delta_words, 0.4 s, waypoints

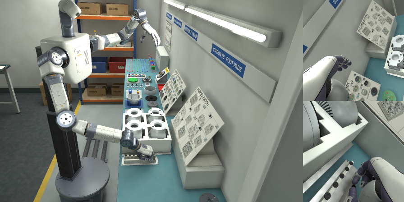R 3 904 957, 5 100 1, 96 -6 26, 0, tips 18 35 105, 19 57 107, 6 43 71, -10 40 63, -21 40 57. L -5 357 1565, 0 100 0, -81 0 59, 96, tips 15 21 118, 21 -114 119, 4 -115 121, -13 -115 117, -28 -113 96. Base. Camera 929, 2 47 88, 100 -4 0

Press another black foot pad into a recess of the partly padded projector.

R left 1 up 2 near 1 tipaway 0 close 1t500500500i500499500m500500500r500501499l500500499 L right 0t500500500i500499499m500499499r500501500l500500500 B500500500
